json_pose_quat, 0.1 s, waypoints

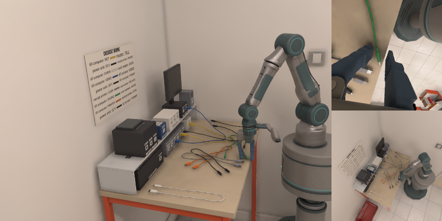R 288 281 830, -6 -1 -100, -99 -10 6, 34. Base. Camera -48 1744 1594, 46 -83 -31, -88 -46 -8
{"arm": {"position": [0.288, 0.281, 0.830], "rotation": [0.023, 0.741, -0.670, -0.017], "gripper": 0.034}, "base": [0.000, 0.000, 0.000]}

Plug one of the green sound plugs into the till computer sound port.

{"arm": {"position": [0.289, 0.281, 0.828], "rotation": [0.022, 0.746, -0.666, -0.018]}, "base": [0.000, -0.001, 0.000]}
